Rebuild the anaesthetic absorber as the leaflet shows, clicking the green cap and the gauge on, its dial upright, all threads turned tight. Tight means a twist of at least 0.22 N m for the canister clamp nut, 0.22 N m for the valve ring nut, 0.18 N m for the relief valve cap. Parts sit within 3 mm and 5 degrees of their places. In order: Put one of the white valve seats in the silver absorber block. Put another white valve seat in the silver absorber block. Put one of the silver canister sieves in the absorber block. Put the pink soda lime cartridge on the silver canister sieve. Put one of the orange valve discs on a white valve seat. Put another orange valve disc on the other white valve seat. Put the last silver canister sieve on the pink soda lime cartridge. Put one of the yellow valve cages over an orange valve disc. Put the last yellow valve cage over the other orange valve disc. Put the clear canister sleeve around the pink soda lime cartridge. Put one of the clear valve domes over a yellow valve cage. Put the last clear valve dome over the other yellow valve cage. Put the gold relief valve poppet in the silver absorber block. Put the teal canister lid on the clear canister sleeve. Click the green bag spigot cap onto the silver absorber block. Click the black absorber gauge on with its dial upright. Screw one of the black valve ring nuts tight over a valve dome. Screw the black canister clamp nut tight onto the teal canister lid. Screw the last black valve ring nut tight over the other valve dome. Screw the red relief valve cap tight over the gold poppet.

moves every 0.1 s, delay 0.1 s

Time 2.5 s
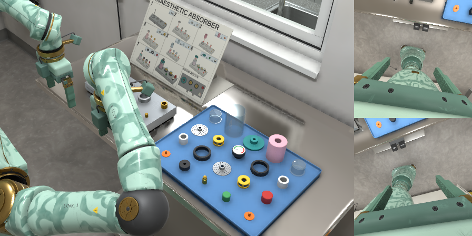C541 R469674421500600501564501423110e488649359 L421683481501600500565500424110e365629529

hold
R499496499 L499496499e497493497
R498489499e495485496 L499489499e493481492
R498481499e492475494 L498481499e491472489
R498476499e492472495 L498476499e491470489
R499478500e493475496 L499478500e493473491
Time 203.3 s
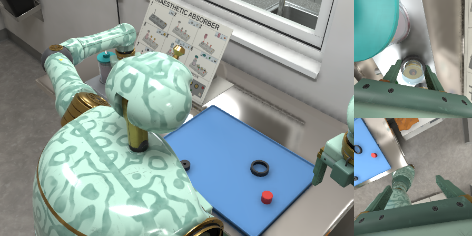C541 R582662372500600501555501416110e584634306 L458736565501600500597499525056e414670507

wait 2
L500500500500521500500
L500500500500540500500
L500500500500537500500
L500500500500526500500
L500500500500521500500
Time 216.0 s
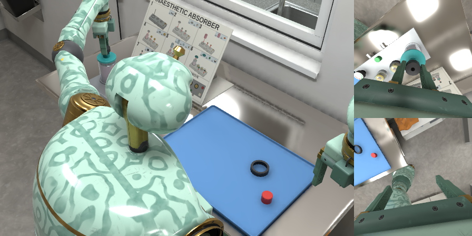C541 R582662372500600501555501416110e584634306 L437707580502600500502500600035e422668511

L501502500500545500500
L501502500500553500500
L500502499500553500500
L500501499500553500500
L500501499500551500500
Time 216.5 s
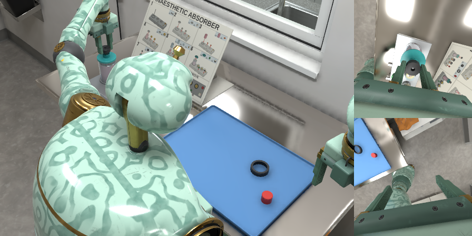C541 R582662372500600501555501416110e584634306 L437707580502600500581498558035e423669511

L500501499500538500500
L500501499500525500500
L500501499500519500500
L500501499500518500500e497498498
L500501499500518500500
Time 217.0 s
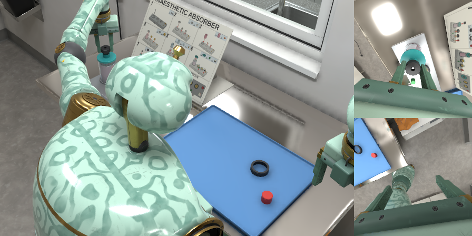C541 R582662372500600501555501416110e584634306 L437707580502600500599498511035e423669511

L500501499500521500500
L500501499500533500500
L500500499500546500500
L500500499500552500500
L500500499500553500500
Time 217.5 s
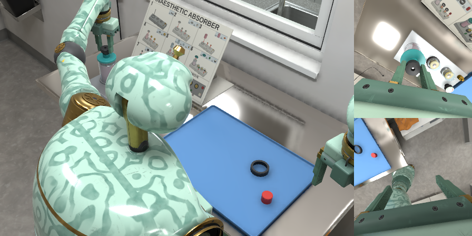C541 R582662372500600501555501416110e584634306 L437707580502600500583498445035e423670511

L499500499501553500500
L499500499501553500500
L499500499500552500500
L499500500500553500500
L499500500500553500500
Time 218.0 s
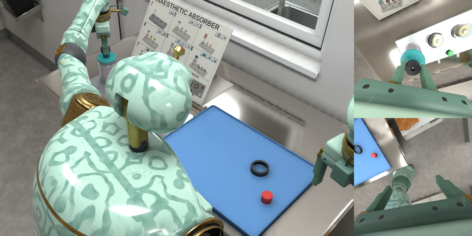C541 R582662372500600501555501416110e584634306 L437707580502600500498500400035e424671511

L499499500501552500500
L499499500501552500500
L499499500501552500500
L499499500501552500500
L500499501501552500500
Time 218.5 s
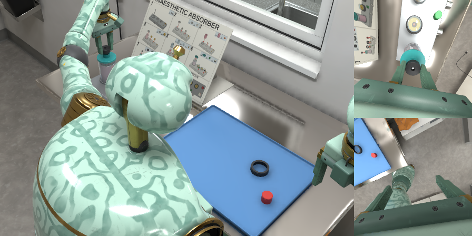C541 R582662372500600501555501416110e584634306 L437707580502600500415502448035e425673511

L500499501501553500500
L500499501501553500500
L500499501501552500500
L500499501501552499500
L500499501501552499500
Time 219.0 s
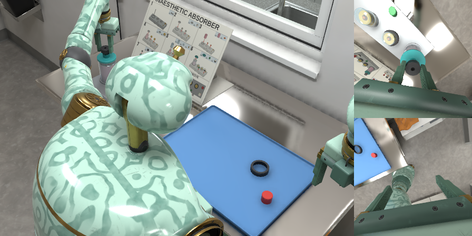C541 R582662372500600501555501416110e584634306 L437707580502600500410502544035e427674512

L500499501501549500511
L501499501501531500500
hold
L500499500500501499500
L500499499500496499500
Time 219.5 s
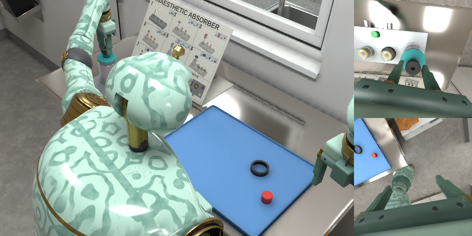C541 R582662372500600501555501416110e584634306 L437707580502600500440501580046e427675512

L500500499500477500500
L499500500500456500500
L500500500500447500500
L500499500500446500500
L500499500500446499500
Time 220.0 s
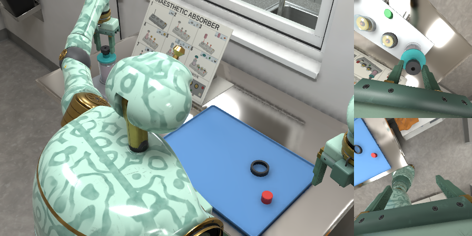C541 R582662372500600501555501416110e584634306 L437707580502600500401502517046e426674512

L500500499500446499500
L499500499500446500500
L499499500500446500500
L500499500499445500500
L500500499499445500500
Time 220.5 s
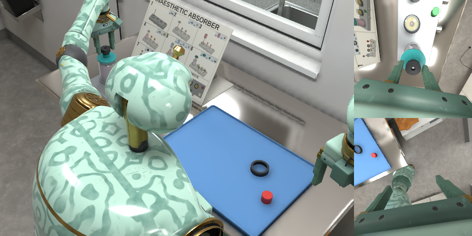C541 R582662372500600501555501416110e584634306 L437707580502600500436501423046e424672511

L500500499500446500500
L499500500500446500500
L499499500500446499500
L500499499500446499500
L500500499500446500500
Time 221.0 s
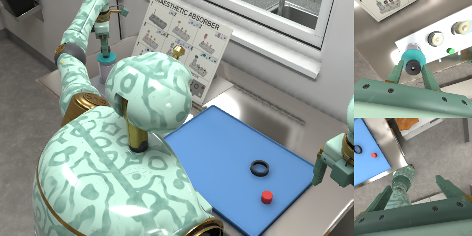C541 R582662372500600501555501416110e584634306 L437707580502600500534500406046e423670511

L500500500500446500500
L500499500499446500500
L500499499499445499500
L500500499500445500500
L499500500500446500500
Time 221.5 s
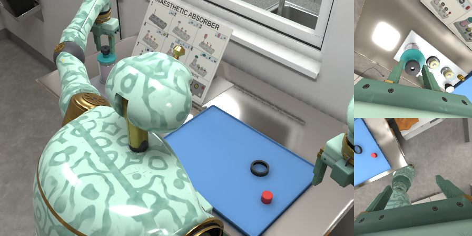C541 R582662372500600501555501416110e584634306 L437707580502600500598498482046e422669511

L500499500500446499500
L500500499500446500500
L500500499500446500500
L499499500500445500500
L499499500500446499500
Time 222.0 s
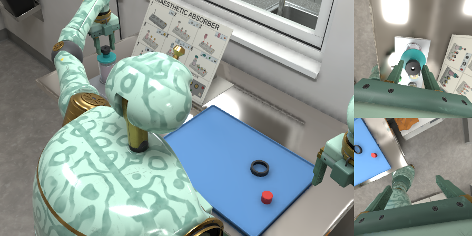C541 R582662372500600501555501416110e584634306 L437707580502600500566499576046e422668511

L500500500500446499500
L500500499499445500500
L500499499500449500500
L500499500500469500500
hold
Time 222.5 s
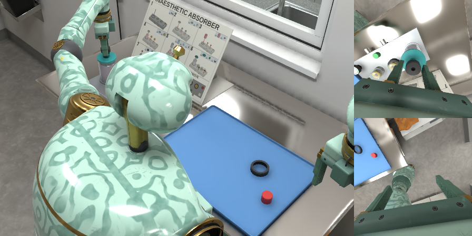C541 R582662372500600501555501416110e584634306 L437707580502600500482500598046e421668510

L500500500500499500500
L499500500500500500477
hold
hold
hold
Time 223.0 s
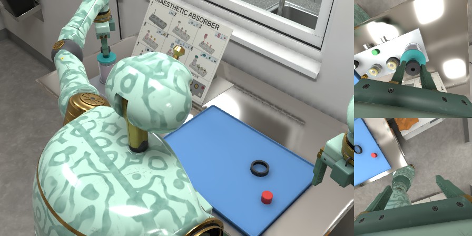C541 R582662372500600501555501416110e584634306 L437707580502600500481500598034e422668511

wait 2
L500499500500523500500
L500499500501546500500
L500499500501554500500
L500499500500555500500
L500499500500554500500
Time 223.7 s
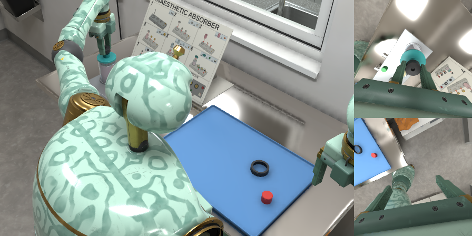C541 R582662372500600501555501416110e584634306 L437707580502600500555499584034e422668511

L500499499501554500500
L500499499501554500500
L500499499500555500500
L500499499500555500500
L500499499500554500500
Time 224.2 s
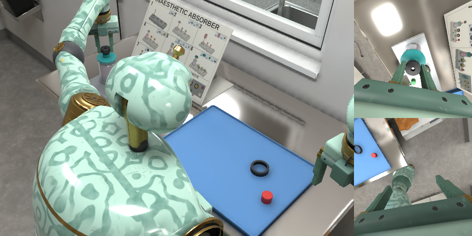C541 R582662372500600501555501416110e584634306 L437707580502600500600498495034e422670511

L500499499500554500500
L500499499500554500500
L500499499500554500500
L500499500500554500500
L500499500500555500500
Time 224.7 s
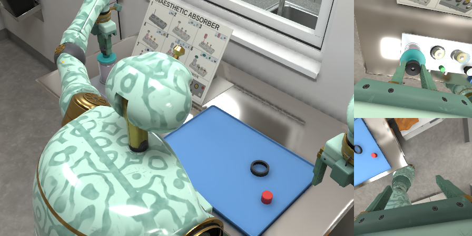C541 R582662372500600501555501416110e584634306 L437707580502600500547499412034e423671511

L500499500501555500500
L500498500500555500500
L499498500500554500500
L500498500501554499500
L500498500501554500500
